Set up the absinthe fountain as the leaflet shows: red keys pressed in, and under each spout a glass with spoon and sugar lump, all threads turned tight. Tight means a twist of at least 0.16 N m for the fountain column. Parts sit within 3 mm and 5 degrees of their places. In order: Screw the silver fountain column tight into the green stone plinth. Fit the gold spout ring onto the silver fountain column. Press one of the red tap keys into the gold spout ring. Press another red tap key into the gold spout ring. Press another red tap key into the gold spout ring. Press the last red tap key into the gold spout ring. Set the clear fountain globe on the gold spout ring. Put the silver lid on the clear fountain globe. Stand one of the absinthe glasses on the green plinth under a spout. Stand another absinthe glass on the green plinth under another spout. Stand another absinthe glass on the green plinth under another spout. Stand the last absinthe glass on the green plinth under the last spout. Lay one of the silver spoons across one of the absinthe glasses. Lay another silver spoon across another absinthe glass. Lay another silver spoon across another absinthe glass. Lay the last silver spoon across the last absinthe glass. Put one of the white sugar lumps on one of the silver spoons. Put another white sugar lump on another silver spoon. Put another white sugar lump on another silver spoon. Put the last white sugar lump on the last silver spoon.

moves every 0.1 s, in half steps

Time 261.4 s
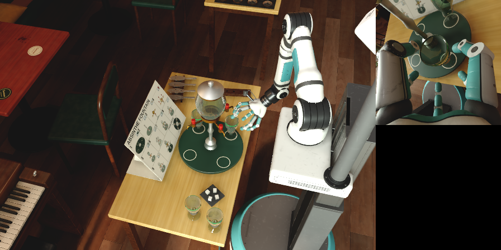C551 R554871550428567481564574519103t500435647i554483647m534546647r466546647l445482647e599728549

R540456444504480495500
R526458422505474494500
R512464405505470494500
R500474392505464494500
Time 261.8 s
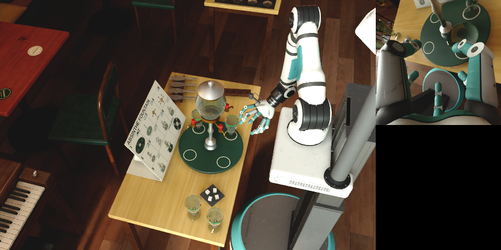C551 R560862533435571471563571533103t500435647i554483647m534546647r466546647l445482647e601716543

R491484383504458492500
R481490381503456490500
R474492384503454490500
R469496390503456490500
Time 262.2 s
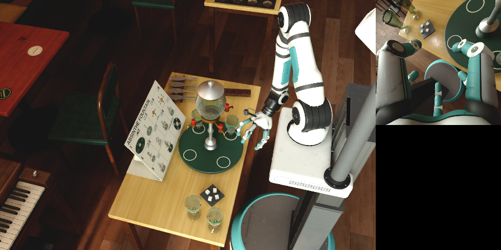C551 R557860507453576455552565555103t500435647i554483647m534546647r466546647l445482647e587710538

R465498398504458492500
R461498406502460493500
R457498417504464495500
R455500421505466496500
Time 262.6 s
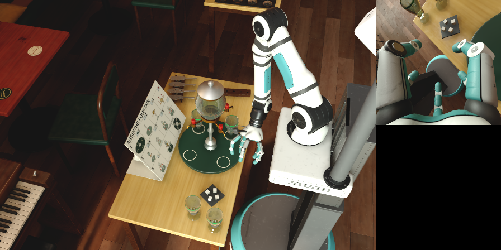C551 R549860487473580446537560570103t500435647i554483647m534546647r466546647l445482647e563708525

R450500425505468496500
R444500430504470499500
R436502433504468499500
R423504433503466500500
